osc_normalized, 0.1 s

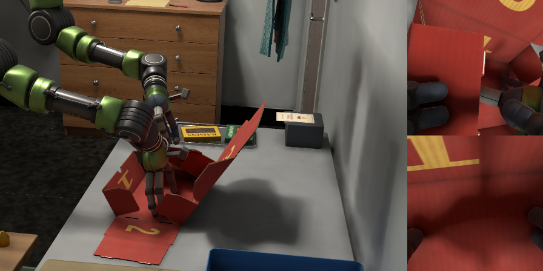R 534 -157 799, 24 -4 -97, -9 -100 2, 105, tips 0 -61 145, 12 60 147, -12 63 145. L 524 -65 903, 38 -51 -77, -7 -85 53, 47, tips 0 33 129, 12 -32 131, -12 -30 129. Camera 769 -1384 1486, -11 92 -38, 99 14 3

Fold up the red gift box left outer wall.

[0.000, 0.000, 0.000, 0.000, 0.000, 0.000, -0.64, 0.000, 0.000, 0.000, 0.000, 0.000, 0.000, 0.000, 0.000, 0.000, 0.000, 0.000, 0.000, 0.000, 0.000, 0.000, 0.25, 0.000, 0.000, 0.000, 0.000, 0.000, 0.000, 0.000, -0.010, 0.006]
